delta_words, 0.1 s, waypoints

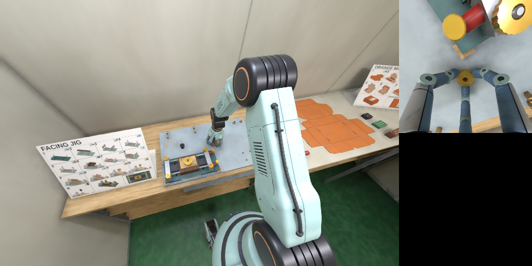R 95 703 465, 0 100 1, -67 0 74, 30, tips 0 -23 147, 20 11 147, -21 12 147. Base. Camera 734, 0 79 61, 100 0 0

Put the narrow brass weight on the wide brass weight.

R right 0 tipaway 0 close 17t500513494i484491492m516491492 B500500500
